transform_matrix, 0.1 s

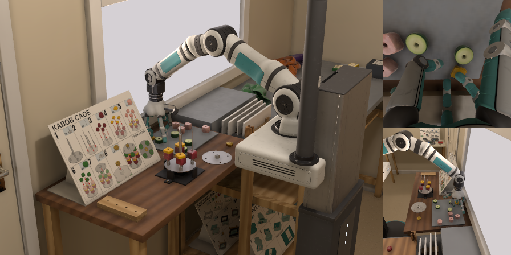R 725 -119 893, 0 1 -100, 81 58 1, 36, tips 0 -26 147, 110 -35 132, 16 21 146, -15 21 147, -111 -35 131. Base. Camera -640 1687 1918, 50 -76 -41, -84 -55 0
matrix: -0.585 0.811 0.002 0.725 0.811 0.585 0.008 -0.119 0.005 0.006 -1.000 0.893; gripper: 0.036; thumb: 0.000 -0.026 0.147; index: 0.110 -0.035 0.132; middle: 0.016 0.021 0.146; ring: -0.015 0.021 0.147; little: -0.111 -0.035 0.131
base: 0.000 0.000 0.000

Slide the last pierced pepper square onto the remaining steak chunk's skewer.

matrix: -0.614 0.790 -0.004 0.720 0.790 0.614 -0.002 -0.130 0.001 -0.004 -1.000 0.891; index: 0.113 -0.036 0.129; middle: 0.015 0.021 0.147; ring: -0.016 0.021 0.147; little: -0.114 -0.036 0.128
